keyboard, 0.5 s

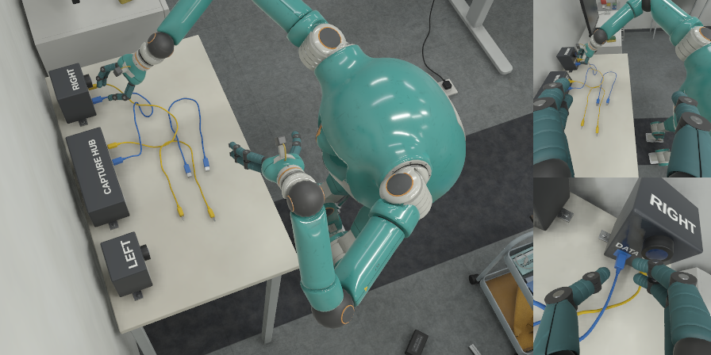R -413 1542 1123, -72 67 -16, -56 -44 70, 29, tips 0 -24 145, 12 21 146, -12 22 147. L 38 1238 761, -33 47 82, 94 7 33, 126, tips 0 75 145, 12 -74 147, -12 -74 147. Base. Camera 1621, 3 88 48, 100 -3 0

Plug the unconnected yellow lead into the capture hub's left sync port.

R> d101 r34 s32 k2 q15 l2 z5 index 0 -3 0
